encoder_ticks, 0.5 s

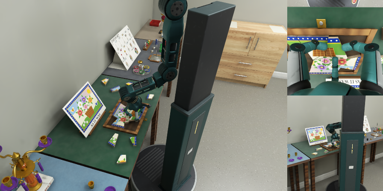R joints -62 -8 81 -19 -109 -29, 188 131 37, 0 0 -100, 0 100 0, 40, tips 0 -31 138, 24 14 136, -23 13 136. Torso joints 835. Base. Camera -512 751 952, 56 -55 -62, -69 -72 2
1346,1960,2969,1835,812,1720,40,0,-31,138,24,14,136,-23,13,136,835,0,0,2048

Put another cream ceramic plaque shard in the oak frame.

1361,1975,2920,1836,848,1713,26,0,-24,134,13,7,129,-14,8,131,835,0,0,2048
